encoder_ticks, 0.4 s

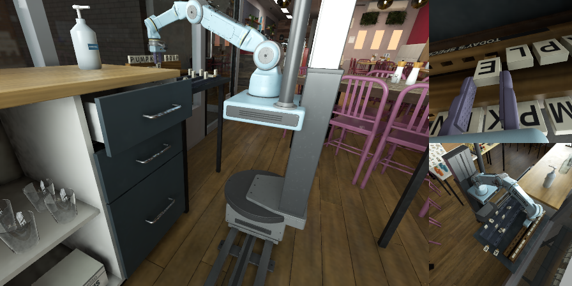R joints 2 58 -11 47 -16 89 -37, 746 -70 906, 1 0 -100, 0 100 0, 31. Torso joints 453. Base. Camera -127 988 982, 37 -83 -42, -91 -42 3
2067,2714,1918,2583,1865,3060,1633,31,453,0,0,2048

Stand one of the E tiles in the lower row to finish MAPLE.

2068,2718,1919,2581,1865,3064,1630,21,453,0,0,2048
